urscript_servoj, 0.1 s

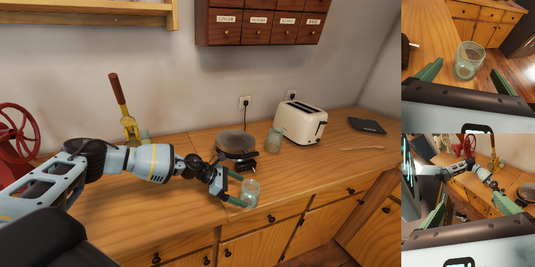R joints 115 34 -39 95 -49 90 -9, 313 -87 1482, -11 82 -56, 99 14 1, 110. L joints 87 44 -102 89 -30 21 -78, 545 95 973, 30 -84 -45, -94 -35 1, 110. Torso joints 505. Camera 110 41 1455, 77 39 -51, 46 -89 0
servoj([2.0029, 0.5850, -0.6863, 1.6657, -0.8521, 1.5638, -0.1653]) # right
rq_move(0) # right
servoj([1.5196, 0.7628, -1.7721, 1.5449, -0.5253, 0.3716, -1.3654]) # left
rq_move(0) # left
set_torso([0.505])

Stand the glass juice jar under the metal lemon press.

servoj([1.4769, 0.6868, -1.7476, 1.4793, -0.5254, 0.3461, -1.3795]) # left
